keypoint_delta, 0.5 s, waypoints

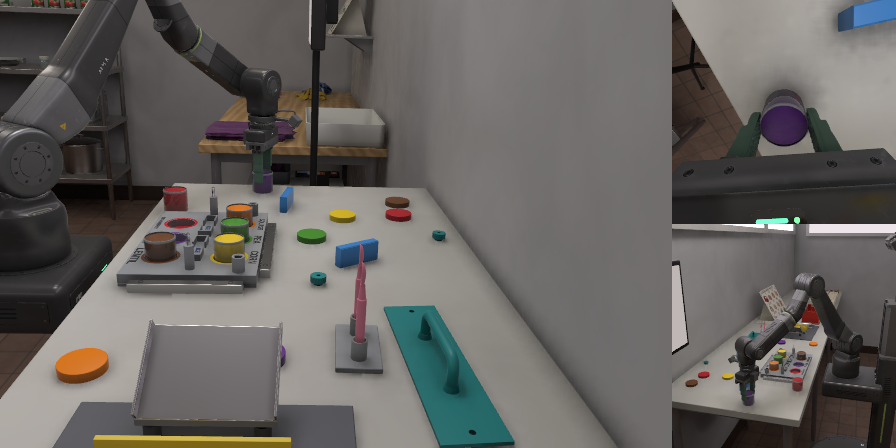R -172 365 1393, 0 100 0, -21 0 -98, 51. Base. Camera 1268, 1 33 94, 100 -4 0

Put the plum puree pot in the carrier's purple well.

R495440482499499496501500505
